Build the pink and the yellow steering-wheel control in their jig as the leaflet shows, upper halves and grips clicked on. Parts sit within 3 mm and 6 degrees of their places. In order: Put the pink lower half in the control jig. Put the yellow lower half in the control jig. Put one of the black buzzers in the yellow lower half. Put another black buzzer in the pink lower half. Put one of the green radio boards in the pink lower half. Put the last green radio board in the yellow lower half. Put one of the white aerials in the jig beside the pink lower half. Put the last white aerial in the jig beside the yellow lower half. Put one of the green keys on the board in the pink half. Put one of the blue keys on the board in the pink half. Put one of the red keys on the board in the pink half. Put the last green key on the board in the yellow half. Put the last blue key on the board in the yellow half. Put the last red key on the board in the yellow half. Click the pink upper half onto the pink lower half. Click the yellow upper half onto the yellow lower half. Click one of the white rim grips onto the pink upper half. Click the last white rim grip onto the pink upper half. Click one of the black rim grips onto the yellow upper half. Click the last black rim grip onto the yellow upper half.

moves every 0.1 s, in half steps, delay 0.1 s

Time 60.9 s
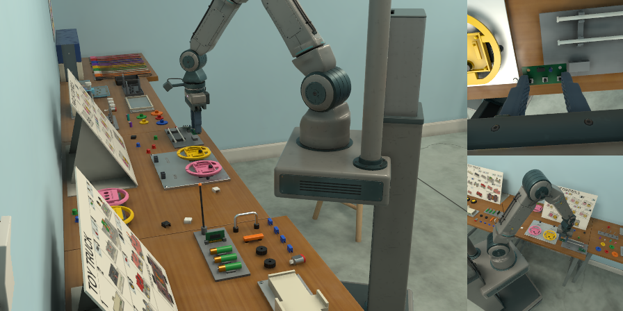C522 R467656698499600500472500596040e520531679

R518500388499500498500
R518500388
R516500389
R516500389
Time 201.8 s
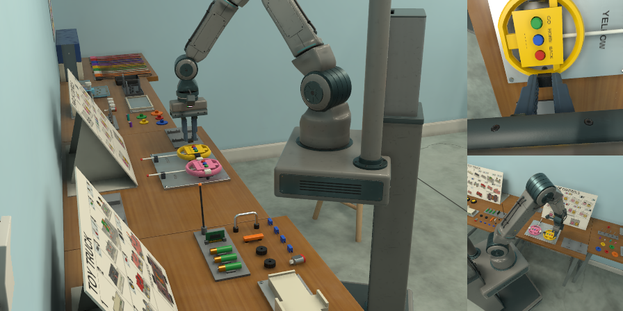C522 R463658683500600500404500472017e520533684

R500502500
R500506500
R500508500
R500510500
R500512500
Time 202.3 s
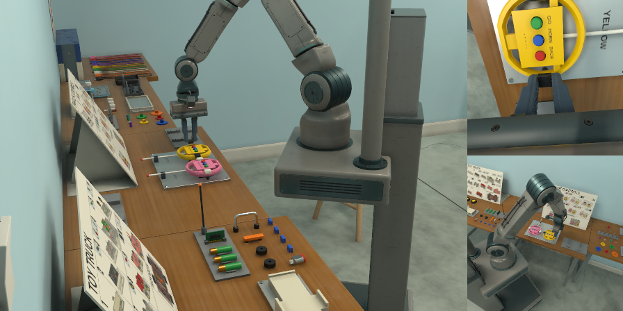C522 R463659683500600500404500472017e519534684

R502512499
R502508499
R500504500
hold
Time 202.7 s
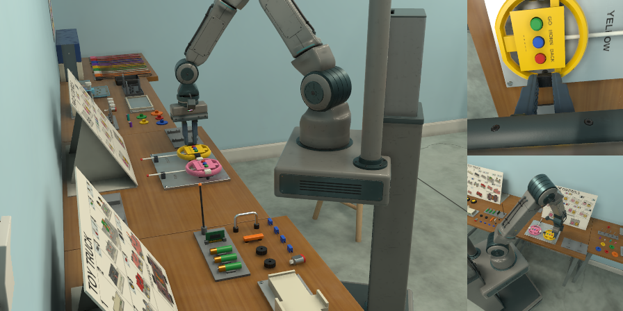C522 R463662683500600500404500472017e518534685

hold
R500502500
R500506500
R500510500
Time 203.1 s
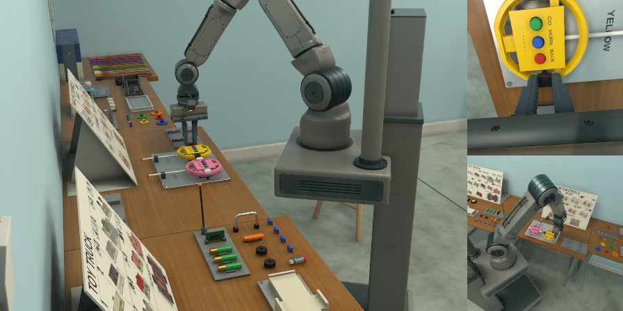C522 R463662683500600500404500472017e517535685

R500512500
R500514500
hold
hold
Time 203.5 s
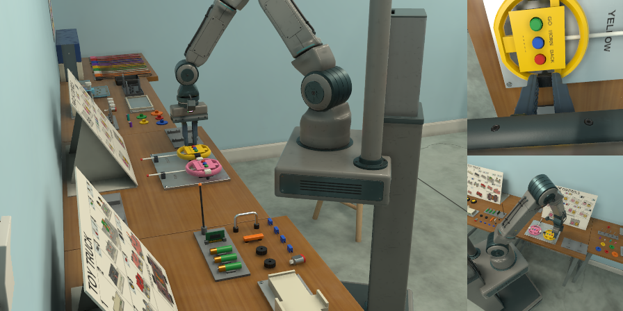C522 R463662683500600500404500472017e517535685

R500508500
R500504500
R500502500
R500500500
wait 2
R500500500500500500510
R500500500500500500507
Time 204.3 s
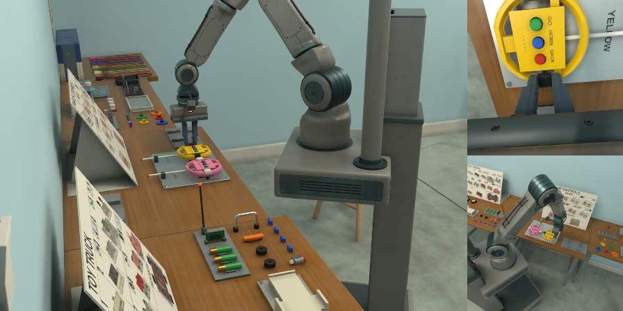C522 R463662683500600500404500472017e517535685

hold
hold
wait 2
R500490500
R500478500
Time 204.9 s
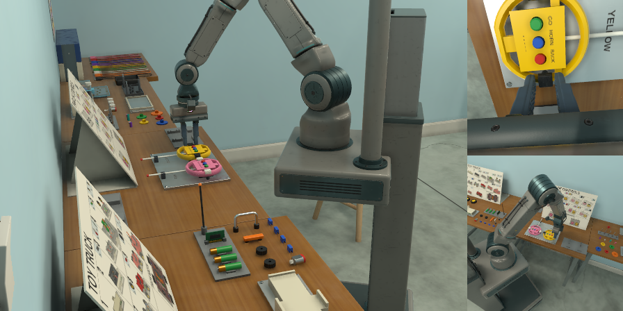C522 R463662683500600500404500472024e517535685

R498458501
R495440503500500500536
R486426502
R481420502
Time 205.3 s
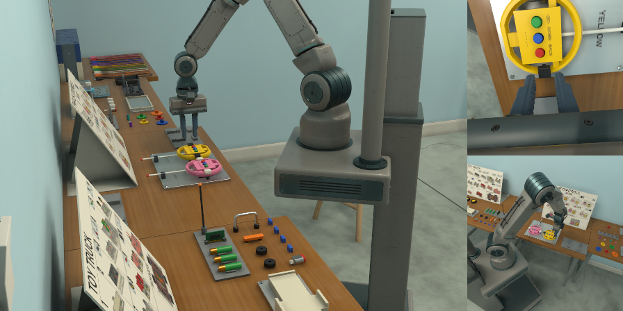C522 R462654683500600500404500473033e522531683

R486422502
R494430501
R500450500
R500470500
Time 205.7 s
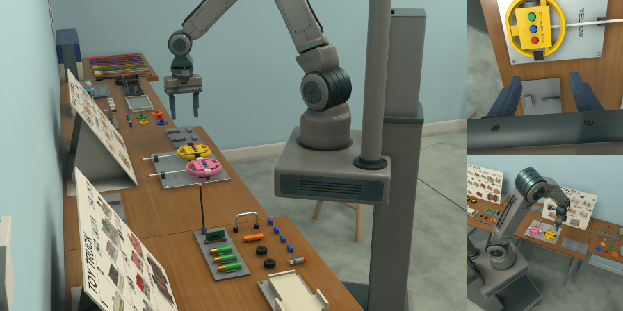C522 R459638684500600500404500473060e529526679

R498486501
hold
hold
hold
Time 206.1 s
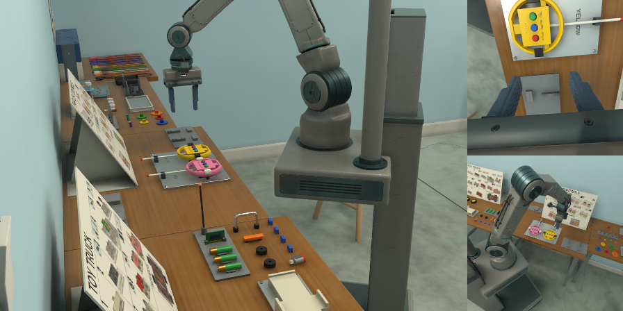C522 R459634683500600500404500473060e531525678

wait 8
R500500500500498500500
hold
hold
hold
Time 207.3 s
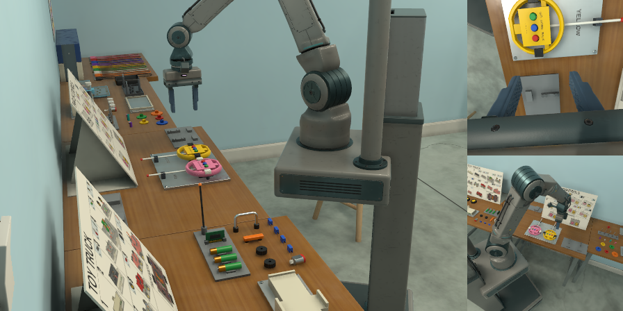C522 R459634683500600500404500472060e531525678

done
